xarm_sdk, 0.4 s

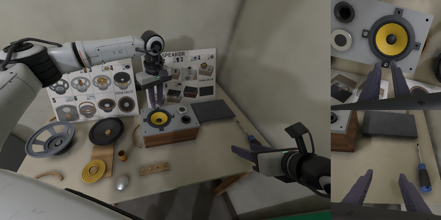R 444 -175 113, 58 26 -77, 41 -91 0, 60. L 536 195 140, 0 0 -100, -78 62 0, 22. Base. Head 18 46. Camera 147 25 539, 66 22 -72, 31 -95 0
right.set_servo_cartesian([444.0, -174.8, 113.3, -179.8, -39.9, 23.8])
right.set_gripper_position(400)
left.set_servo_cartesian([535.7, 195.5, 140.3, -179.9, 0.0, -128.5])
left.set_gripper_position(145)
base.move(0.0, 0.0, 0.0)
head.move(18.2, 45.9)

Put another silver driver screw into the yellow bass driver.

left.set_servo_cartesian([491.7, 184.9, 158.8, -180.1, 0.2, -117.2])
base.move(0.0, -0.1, 0.0)
head.move(18.1, 45.9)
